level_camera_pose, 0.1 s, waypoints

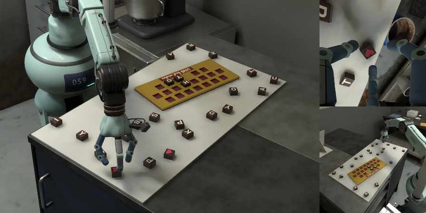R -92 979 1144, 6 96 -28, -75 -14 -65, 58, tips 0 -37 147, 32 19 147, -33 19 147. Base. Camera 1962, 2 56 83, 100 -3 0
R477745536506596472425486435058t500500500i500500500m500500500 B500500500

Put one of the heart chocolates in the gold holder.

R477747534506596471425485435058 B500501500
